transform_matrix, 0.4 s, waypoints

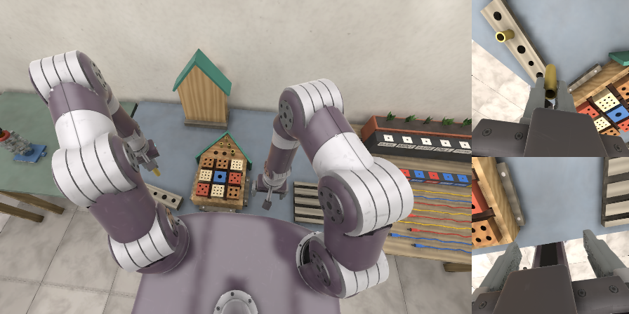R 299 -81 977, 0 0 -100, 0 -100 0, 94. L 347 370 1023, 0 1 -100, 57 -82 -1, 19. Base. Camera 8 9 1761, 49 5 -87, 11 -99 0
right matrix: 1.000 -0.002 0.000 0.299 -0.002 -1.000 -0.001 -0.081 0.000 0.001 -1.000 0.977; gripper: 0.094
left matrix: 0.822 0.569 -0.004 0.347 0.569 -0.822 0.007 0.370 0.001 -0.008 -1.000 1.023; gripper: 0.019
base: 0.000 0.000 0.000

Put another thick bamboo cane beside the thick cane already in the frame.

right matrix: 1.000 -0.002 0.000 0.299 -0.002 -1.000 0.000 -0.082 0.000 0.000 -1.000 0.977
left matrix: 0.955 0.295 0.000 0.427 0.295 -0.955 0.003 0.239 0.001 -0.003 -1.000 1.026; gripper: 0.000
